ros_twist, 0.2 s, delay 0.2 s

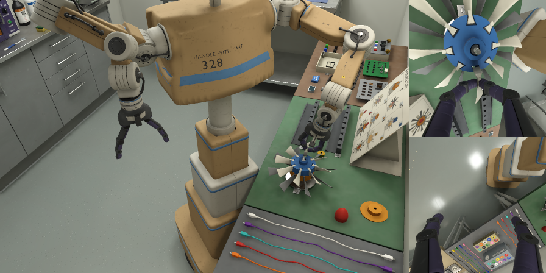R 272 -386 1167, 0 0 -100, 0 100 0, 126, tips 0 -74 146, 0 74 147. L 294 233 898, -31 -2 -95, -76 -60 26, 0, tips 0 8 145, 0 -7 146. Base. Camera 1056 -497 1809, -72 28 -63, 42 90 -8

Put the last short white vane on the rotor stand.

right_twist: {linear: {x: 0.000, y: 0.000, z: 0.000}, angular: {x: 0.00, y: 0.00, z: 0.00}}
right_gripper: {position: 0.126}
right_thumb: {thumb_x: 0.000, thumb_y: 0.000, thumb_z: 0.000}
right_index: {index_x: 0.000, index_y: 0.000, index_z: 0.000}
left_twist: {linear: {x: 0.000, y: -0.002, z: -0.023}, angular: {x: 0.00, y: 0.00, z: 0.00}}
left_gripper: {position: 0.000}
left_thumb: {thumb_x: 0.000, thumb_y: 0.000, thumb_z: 0.000}
left_index: {index_x: 0.000, index_y: 0.000, index_z: 0.000}
cmd_vel: {linear: {x: 0.000, y: 0.000}, angular: {z: 0.00}}
